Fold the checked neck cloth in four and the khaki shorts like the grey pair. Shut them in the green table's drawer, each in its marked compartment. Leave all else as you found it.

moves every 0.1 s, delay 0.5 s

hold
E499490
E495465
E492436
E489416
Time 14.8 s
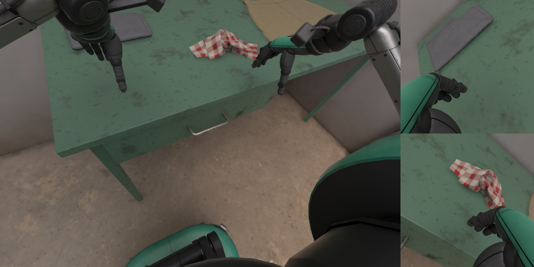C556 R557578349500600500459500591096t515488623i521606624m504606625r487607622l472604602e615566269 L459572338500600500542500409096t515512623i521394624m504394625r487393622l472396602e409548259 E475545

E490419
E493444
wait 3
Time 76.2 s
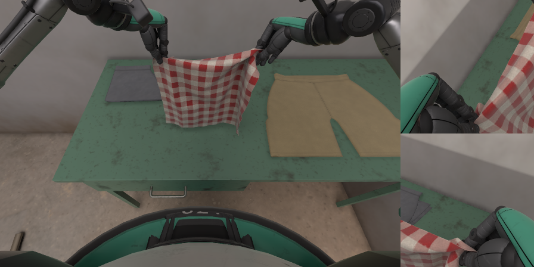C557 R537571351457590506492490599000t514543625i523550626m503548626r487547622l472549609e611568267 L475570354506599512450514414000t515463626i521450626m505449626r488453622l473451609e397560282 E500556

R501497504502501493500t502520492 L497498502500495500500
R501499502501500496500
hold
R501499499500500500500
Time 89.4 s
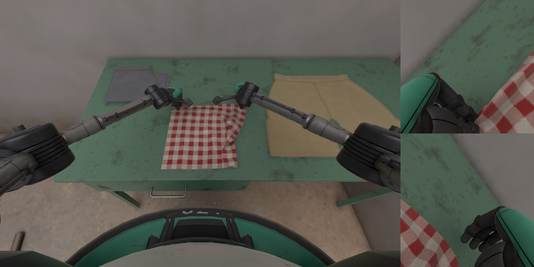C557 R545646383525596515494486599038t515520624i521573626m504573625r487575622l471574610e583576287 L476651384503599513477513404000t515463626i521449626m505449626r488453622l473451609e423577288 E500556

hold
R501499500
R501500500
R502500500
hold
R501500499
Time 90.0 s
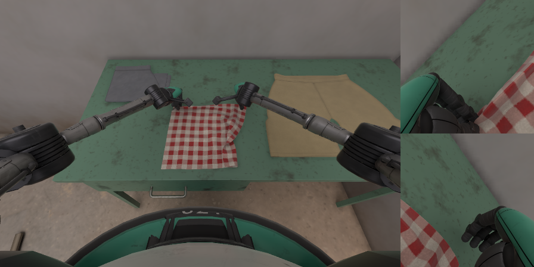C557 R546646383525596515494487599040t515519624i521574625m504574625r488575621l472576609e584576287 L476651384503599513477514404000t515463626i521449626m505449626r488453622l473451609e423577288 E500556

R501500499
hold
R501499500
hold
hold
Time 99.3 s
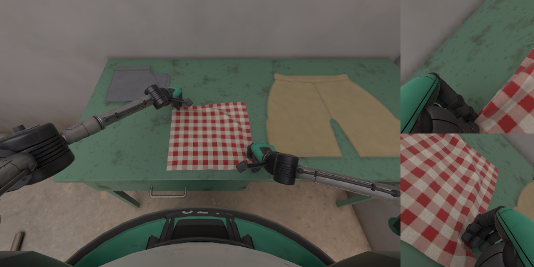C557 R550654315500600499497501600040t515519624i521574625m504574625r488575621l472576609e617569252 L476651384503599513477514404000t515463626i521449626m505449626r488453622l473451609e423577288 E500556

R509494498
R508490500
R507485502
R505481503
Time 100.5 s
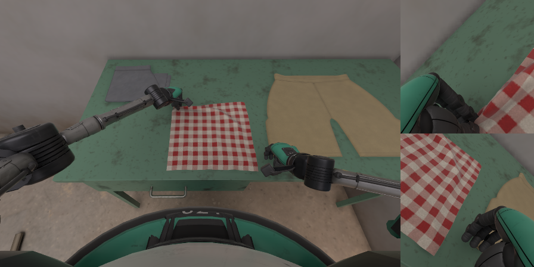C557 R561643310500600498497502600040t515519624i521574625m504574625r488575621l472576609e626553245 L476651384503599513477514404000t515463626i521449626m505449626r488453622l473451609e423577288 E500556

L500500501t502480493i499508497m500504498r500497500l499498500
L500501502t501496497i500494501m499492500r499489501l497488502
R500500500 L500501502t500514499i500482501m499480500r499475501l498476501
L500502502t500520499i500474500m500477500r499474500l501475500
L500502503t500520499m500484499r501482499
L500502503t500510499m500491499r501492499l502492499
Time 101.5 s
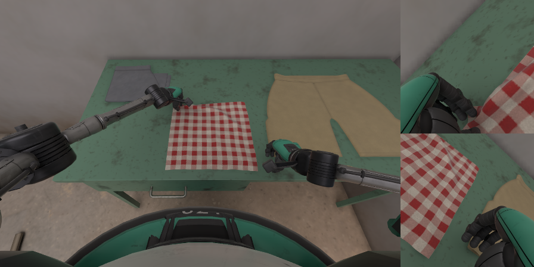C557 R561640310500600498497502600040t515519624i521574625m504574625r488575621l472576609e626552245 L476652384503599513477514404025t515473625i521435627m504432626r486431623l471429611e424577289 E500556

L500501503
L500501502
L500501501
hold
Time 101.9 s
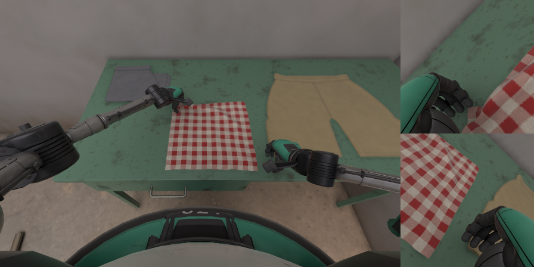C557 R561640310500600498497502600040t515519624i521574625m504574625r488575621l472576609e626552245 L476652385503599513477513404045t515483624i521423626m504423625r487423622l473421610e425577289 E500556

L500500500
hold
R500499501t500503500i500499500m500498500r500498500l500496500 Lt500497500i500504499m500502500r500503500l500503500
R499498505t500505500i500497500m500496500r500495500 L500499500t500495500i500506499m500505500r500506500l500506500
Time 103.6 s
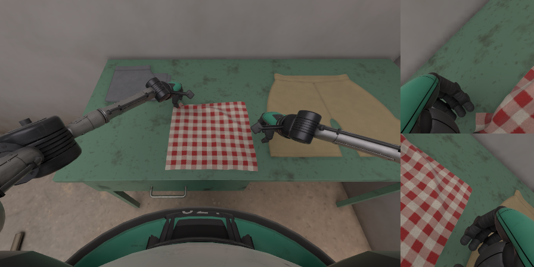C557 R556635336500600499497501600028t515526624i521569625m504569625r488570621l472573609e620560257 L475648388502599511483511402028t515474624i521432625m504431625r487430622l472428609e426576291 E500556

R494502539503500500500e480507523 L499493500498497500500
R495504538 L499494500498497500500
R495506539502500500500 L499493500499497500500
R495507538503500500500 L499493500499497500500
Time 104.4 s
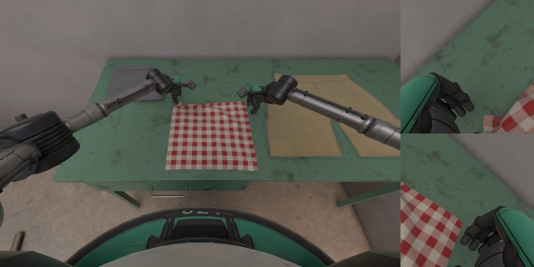C557 R552636368500600502497498600029t515525624i521569625m504569625r488570621l472573609e606568276 L475642388501600507490507401030t515476624i521431625m504430625r487430622l472428609e426574292 E500556

L500498500500499501500
R500500502 L500499499
L500499499500500500500
hold
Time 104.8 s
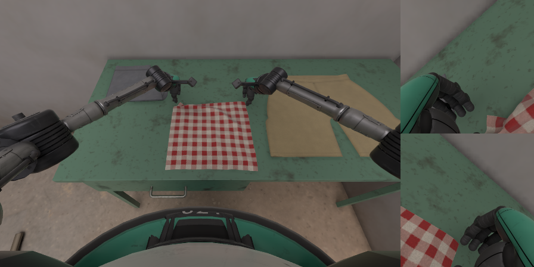C557 R550638381499600503497497600029t515525624i521569625m504569625r488570621l472573609e595570284 L474641388501600506493506400030t515476624i521431625m504430625r487430622l472428609e426573292 E500556

hold
R500500501499499499500i500499500r500499500l500498500 L501500500497497501500t500499500i500501500m500501500r500501500l500501500
R501499503498499499500t500503500 L502500499495494501500t500497500
R501499505497499499500t500500501 L503498498494491501500t500499500r500501500
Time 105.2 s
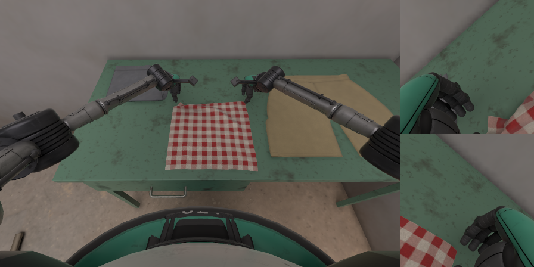C557 R550640385500600505498495600029t515525624i521569625m504569625r488570621l472573609e592571286 L474640388500600505494505400030t515476624i521431625m504430625r487430622l472428609e426573293 E500556

R501499506496499499500t500502500i500499500m500499500 L503499497493489501500t500497500i500501500
R500498506495499499500t500499500i500500501 L503498497492489502500t500501500i500500501e516492509
R500498505495498499500 L503498497491489502500
R501498505496498498500 L502498498493491502500
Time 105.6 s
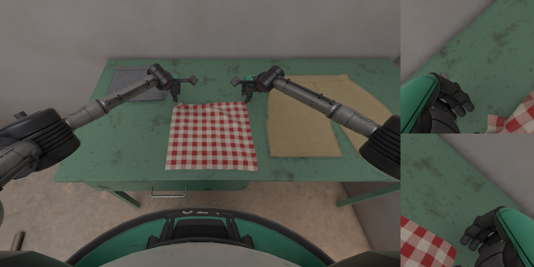C557 R550640385500600504497496600028t515525624i521568625m504569625r488569621l472571609e591571286 L475640388500600503497503400029t515475624i521431625m504431625r487430622l472429609e427573293 E500556

R500499504i500500499 L502499498494492501500i500500499
R500499502499500499500
R500499500
hold
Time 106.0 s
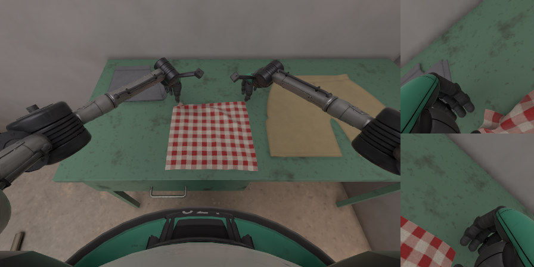C557 R550639387502600498495502600027t515526624i521568626m504568625r488569621l472571609e588569289 L476639387498600493511493401027t515474624i521432626m504431625r487431622l472429609e432571295 E500556

hold
R500503500 L500502500e503507499
R500510500e496520496 L500509500e506520495
R500519500e492537493 L500519499e509534492
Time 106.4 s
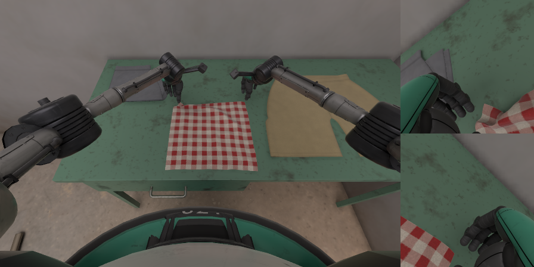C557 R550639388503600495494505600027t515525624i521568625m504568625r488569621l472571609e585568292 L476639385498599485521486403028t515475624i521432625m504431625r487431622l472429609e438569298 E500556

R500526499499500500500e490544492 L500525500e510540492
R500525500e491542494 L500525501e510539493
R500519501e493539494 L500520501e508537494
R500511501501500500500e495534494 L500511500e506533494
R500502500e495521495 L499502500e506520495
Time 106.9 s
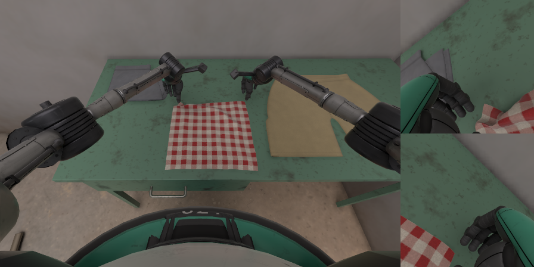C557 R550639389503600495494505600028t515525624i521568625m504568625r488569621l472571609e584569291 L476639386498599485520486403028t515475624i521432625m504431625r487431622l472429609e439571297 E500556

Re496508497 Le505506497
hold
hold
hold
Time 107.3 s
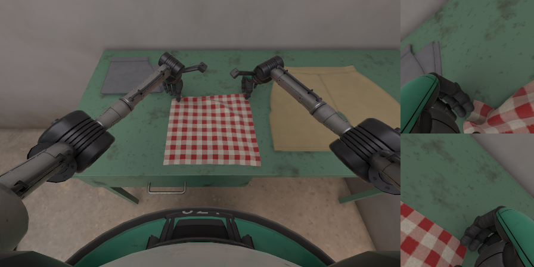C558 R550640386503600494494506600028t515525624i521568625m504568625r488569621l472571609e580577286 L476641383498599485520486403028t515475624i521432625m504431625r487431622l472429609e443578291 E500556

R500503500 L500503500
R500505500 L500504500
R499507500 L500506499
R499507500 L500506499
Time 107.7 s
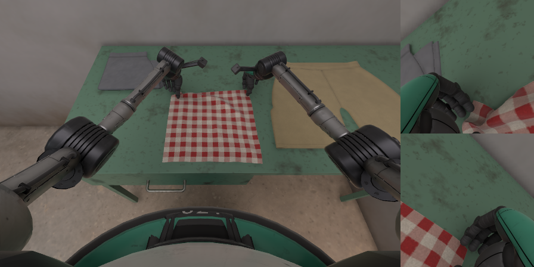C559 R550638386503600495494505600028t515525624i521568625m504568625r488569621l472571609e579580284 L476638383498599485520486403028t515475624i521432625m504431625r487431622l472429609e444580289 E500556

R499507500 L500506500
R500507500 L500505500
hold
Li500499501
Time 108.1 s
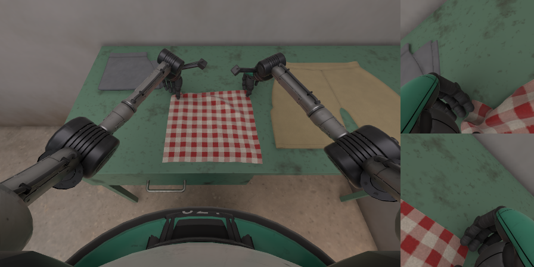C559 R550639385503600495494506600028t515525624i521568625m504568625r488569621l472571609e579580284 L476639383498599485520486403028t515475624i521432625m504431625r487431622l472429609e444580289 E500556

Ri500501501
hold
hold
L498503501
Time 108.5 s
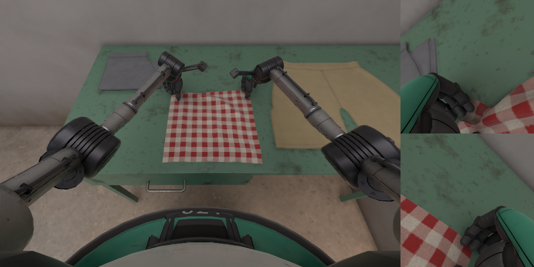C559 R550642386503600495494505600027t515525624i521568625m504568625r488569621l472571609e577580284 L476641383498599485520486403028t515475624i521432625m504431625r487431622l472429609e445580289 E500556

L497503502499502500500
Ri501502500 L495502503499503500500i500497500
L493502504500504500500i501496501
L493502506500504500500
Ri501502501 L493502506499504501500i500496501
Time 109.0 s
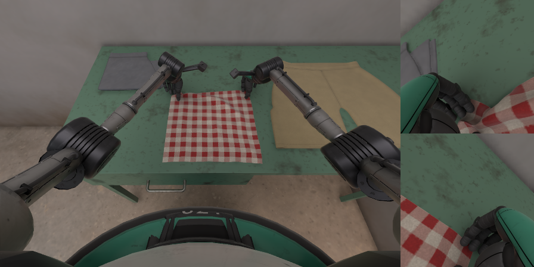C559 R550642386503600495494505600027t515525624i521567625m504568625r488569621l472571609e577580285 L476641383498599486520487403028t515475624i521433625m504431625r487431622l472429609e445580289 E500556

L493502505499504501500i500495501
Ri500502501 L493502505500504500500
L494502504500503500500
L495502503499502500500i500496501
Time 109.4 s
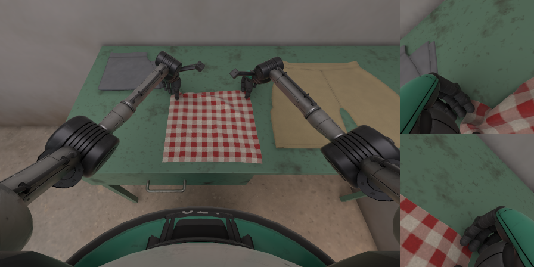C559 R550642386503600495494505600027t515525624i521568625m504568625r488569621l472571609e577580285 L474641384497599486516487402027t515475624i521434625m504431625r487431622l472429609e444579290 E500556

L497503502
hold
hold
hold
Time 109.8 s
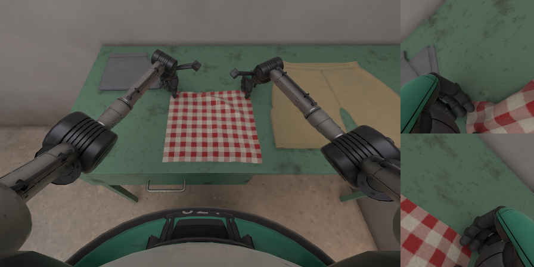C559 R550642386503600495494505600027t515525624i521568625m504568625r488569621l472571609e577580285 L472641387496599486510487401028t515475624i521432625m504431625r487431622l472429609e444578291 E500556

Ri500503500 L499500500501502500500
L500497500501503500500
L502495500502504499500
Ri500503501 L504495501503506498500i500500499
L505498501505508498500i500502499
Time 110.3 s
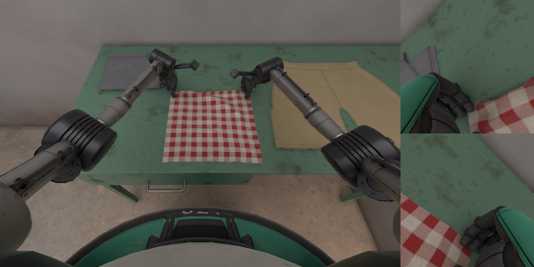C559 R550642386503600495494505600027t515525624i521568626m504568625r488569621l472571609e577580285 L471641387496599486509486401028t515475624i521432625m504431625r487431622l472429609e444577292 E500556

L507501501506509498500i500503499
Ri500503501 L506504500i500502500
L503506500501502499500
L501507500
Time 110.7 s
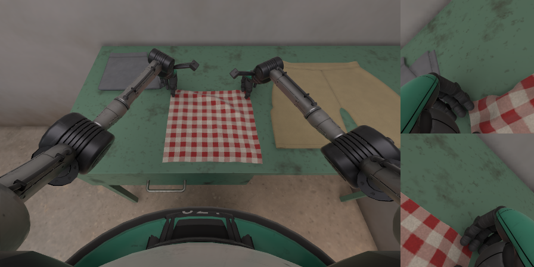C559 R550642386503600495494505600027t515525624i521568625m504568625r488569621l472571609e578580284 L472640387496599488505488401030t515475624i521429626m504431625r487431622l472429609e442578291 E500556

L500507500
hold
hold
hold
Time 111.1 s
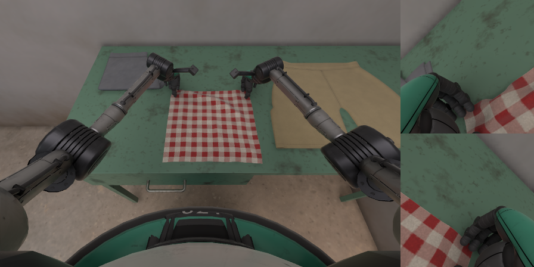C559 R550642386503600495494505600027t515525624i521568625m504568625r488569621l472571609e578580285 L474640388498600495495495400028t515475624i521431625m504431625r487431622l472429609e440581289 E500556

R501503500t500504500i500495500m500496500r500496500l501495500 L500504500t500496500i500504500m500504500r500506500l500505500
R501504500i500494499
Rt500504500i500493499m500496500r500496500l500495500 Li500504500m500504500r500506500l500505500
Rt500504500i500495500m500496500r500496500l500495500 Lt500497500i500503500m500504500r500506500l500505500
Rm500496500r500496500l500495500 Lt500497500i500503500m500504500r500506500l500505500
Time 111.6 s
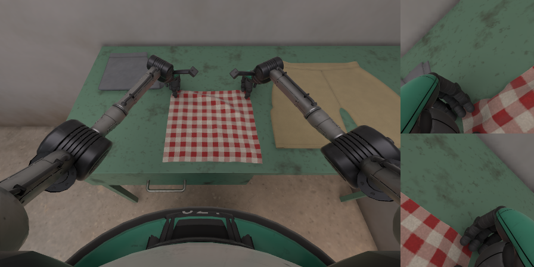C559 R550642386503600495494505600028t515525624i521568626m504568625r488569621l472571609e578580285 L474642388498600495494495400028t515475624i521432625m504431625r487431622l472429609e441581289 E500556

Rt500503500i500497500m500496500r500496500l500495500 Lt500497500m500504500r500506500l500505500
Rt500503500i500496500m500496500r500496500l500495500 Lt500496500i500502500m500504500r500506500l500505500
Rt500504500m500496500r500496500l500495500 Lt500496500i500502501m500504500r500506500l500505500
Rt500504500i500497500m500496500r500496500l500495500 Lt500496500i500502501m500504500r500506499l501505500
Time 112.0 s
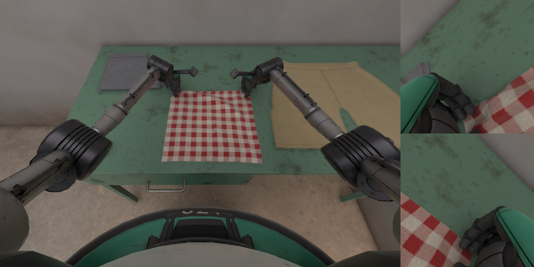C559 R550642386503600495494505600018t515530624i521561625m504563625r488564621l472565609e577580285 L474642388498600495494495400020t515471624i521437625m504436625r487437622l472435609e441581289 E500556

Rt499504500i500497500m500496500r500496500l500495500 Lt500496500i500502500m500504500r500506499l501505500
Rt499504500i500497501m500496500r500496500l500495500 Lt500496500i500504500m500504500r500505500l500505500
Rt500504500i500497501m500496500r500496500l500495500 Lt500496500m500504500l500505500
Rt500505500i500496500m500496500r500495500 Lt500495500i500503501m500504500l500504500
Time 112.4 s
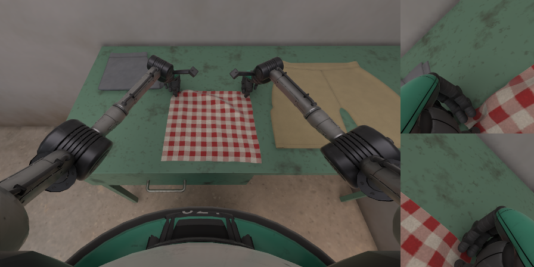C559 R550642386503600495494505600009t516533624i521556625m504558625r488559621l472558609e577580285 L474642388498600495494495400011t515467624i521441624m504441625r487445622l472441609e441581289 E500556

Rt500505500i501495499m500495500r500495500l501498500 Lt500495500i500503501m500504500
Rt500506500m500495500r500495500 Lt500495500i500504500m500504500
Rt500507499 Lt500494500i500505499m500504500
Ri499497499m500499500 Lt500494500
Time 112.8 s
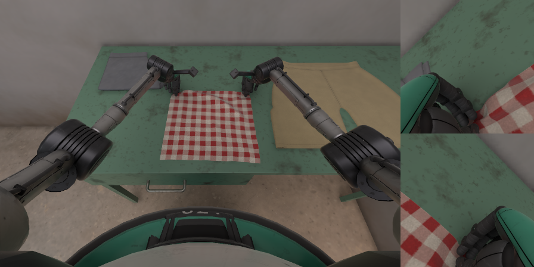C559 R550642386503600495494505600000t515538624i521552625m504553625r488554621l472552609e577580285 L474642388498600495494495400002t515463624i521446625m504446625r487452622l472448609e441581289 E500556

Rt501508497i499494498m500498499 Lt500495499i500502500m500501500
Rt501512496i498492497m500497498 Lt501491497i499507498m500504499
Rt502513495i499492497 Lt501485495i499510497m500505498
Rm501497498
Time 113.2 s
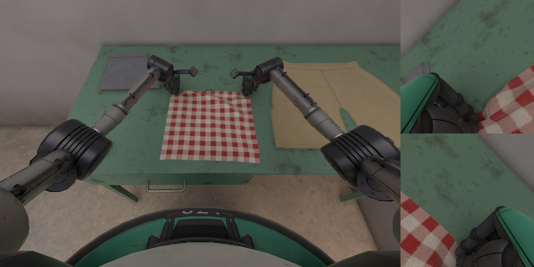C559 R550642386503600495494505600000t515540625i522550626m504548626r488548622l473549609e577580285 L474642388498600495494495400000t515459625i521450626m504451625r487453622l472451609e441581289 E500556

Rt502512496
hold
Lt503486496
hold
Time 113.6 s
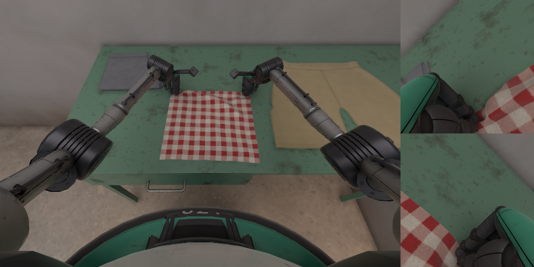C559 R550642386503600495494505600000t514542625i521549625m503548625r488547621l473549609e577580285 L474642388498600495494495400000t514458625i521450625m504452626r487453622l472451609e441581289 E500556

Lt503485495
Rt502506498i499498499m500502500r499504501l499504501 L499502499t504480492i498511495m501505497
Rt501493500i500509501m499513501r500511501l498514501 L499500499t504479492
Rt501481501i500520501m499524503r499520500l499521500 L499498500
R501502499t501479500i500523500m500517500r500520500l500519499 L500497500m501506497
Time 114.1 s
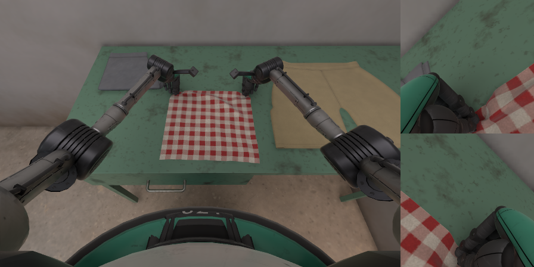C559 R550642386503600495494505600000t514542625i522549625m504548625r488547621l473549609e577580285 L474642388498600495494495400000t513457625i521451625m504453626r487453622l472451609e441581289 E500556

R501503498i499523498m501515498l501510499 L500495500
Rt500494499i499518497m501512498r501507500l501506499 L500495500
Ri499513498m500510499l501503500 L500495501
L500495501
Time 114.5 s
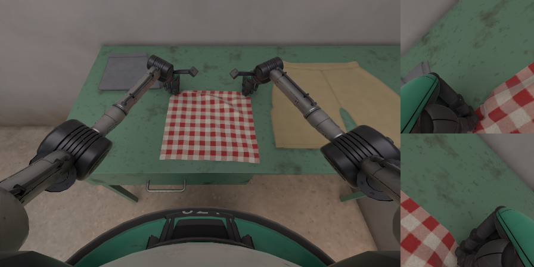C559 R550642386503600495494505600000t514542625i522549625m504549625r487549622l472552610e577580285 L474642388498600495494495400000t513455625i521450625m504452626r487453622l472451609e440581289 E500556

Rt500503500i500508501m500508501 L500495501
Rt501508499i500499502m500502501 L500495500
R501501499t501514497i500493502m500498501 L500496500
Rt501517495i500489500m500494500 L500497500
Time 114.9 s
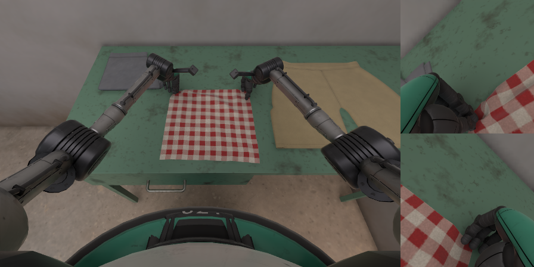C559 R550642386503600495494505600036t515521625i521572624m504573624r487571622l472573609e578581284 L474640388498600495495495400000t513454625i520449626m504452626r487453622l472451609e440581288 E500556

R501502499t501513497m500495500 Lt502502500i501501500m500498499r500496500l500496500
Rt499486503i501497501m500496501
R500501499t499482504
Ri501501502
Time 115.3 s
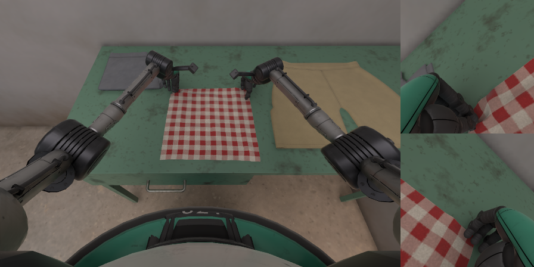C559 R550642386503600495494505600041t515524624i520581624m504580624r488573622l472575609e578581284 L474638388498600495495495400000t513454625i520449626m504452626r487453622l472451609e440581289 E500556

Lt501499499
hold
Ri501502500
Lt501498499m500501500
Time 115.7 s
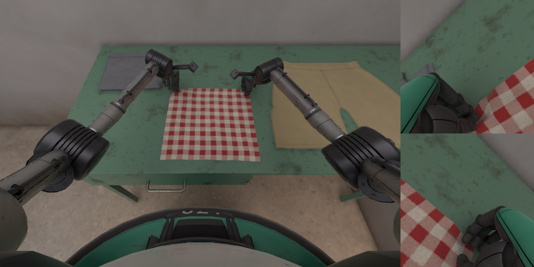C559 R550642385503600495494505600020t516537622i520571624m504573624r488573622l472575609e578581284 L474637388498600495495494400000t514456625i521448626m504450625r487450622l472448609e439581288 E500556

Lt501497499
hold
Ri500503501
R500502499
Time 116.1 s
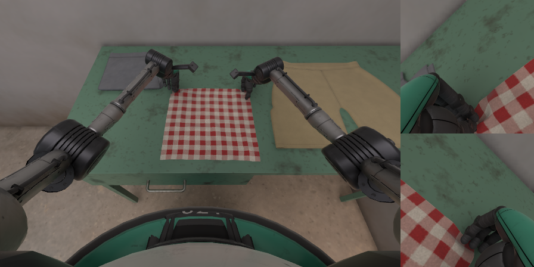C559 R550642386503600495494505600035t515522624i521571626m504572625r488573622l472575609e578581284 L474637388498600495495494400000t514457624i521449626m504450625r487449622l472447609e439581289 E500556

Lt501498499
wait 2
Lt501497499i500501499
hold
Lt501496499i500501499
Li500502499
Ri500503500 L500500500t501499500i500499501m500498500r500497500l500498500
R501503499500500500500 L500501499501500500500t501510501i501490502m500489501r500492500l499493501
R501503499501500501500 L500501499502500500500t501520501i500482501m500478502r500481501l499484501
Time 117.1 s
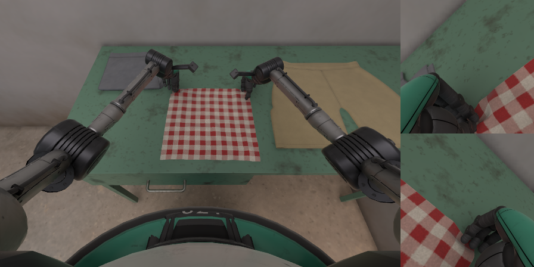C559 R550642385503600495494505600035t515521624i521572626m504572625r488573622l472575609e578581284 L474637388498600495495494400000t513458624i521449626m504450625r487449622l472447609e439581289 E500556

R501504499502500501500 L500502498503500500500t500522500i499481499m501484500r500479500l500481500
R500504499503500501500 L500502498503500499500m501489499r500486499
Ri500502500 L500502497503500499500m500495498l501492499
R500504499502500501500 L500502498503500499500t501501500i500498499r500499500
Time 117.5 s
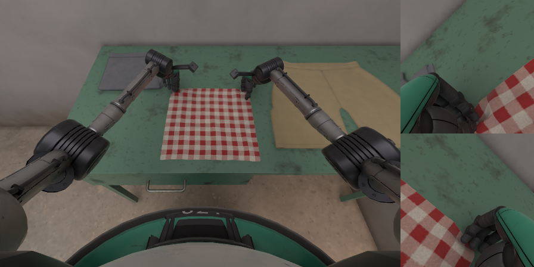C559 R550642385503600495494505600036t515521624i521572625m504572625r488573622l472575609e578581284 L474637388498600495495495400000t514457624i522447626m504449625r487448622l472446609e439581289 E500556

R501504499502500501500 L500503498m500498500
R501505498502500501500 L500502499502500499500
R501505498502500501500i500498500 L501501499
L500501499502500500500
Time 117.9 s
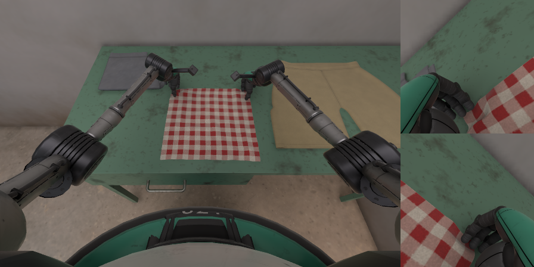C559 R550642385501600499494501600036t515521624i521573625m504572625r488573622l472575609e579582282 L474638387498600498494498400034t514478624i521428626m504430626r487427622l472427610e438583287 E500556

R501506500501500500500 L500501500
hold
hold
R501506499t501500501
